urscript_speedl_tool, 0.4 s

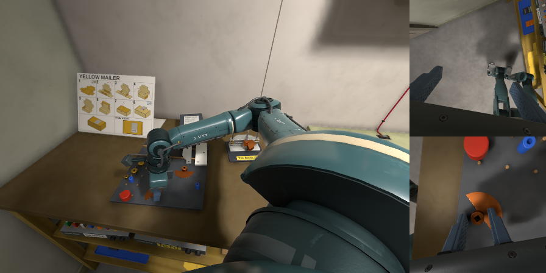R -162 474 319, -20 98 -6, -28 0 96, 33. L -559 141 -150, 0 100 0, 67 0 74, 110. Base. Head -48 37. Camera 500, 0 60 80, 100 0 0

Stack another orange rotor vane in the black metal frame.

speedl(in_tool([-0.001, -0.001, 0.000, 0.00, 0.00, 0.00]), a=5) # right
rq_move(234) # right
speedl(in_tool([0.000, 0.000, 0.000, 0.00, 0.00, 0.00]), a=5) # left
rq_move(0) # left
set_base([0.000, 0.000, 0.000])
set_head([0.00, 0.00])
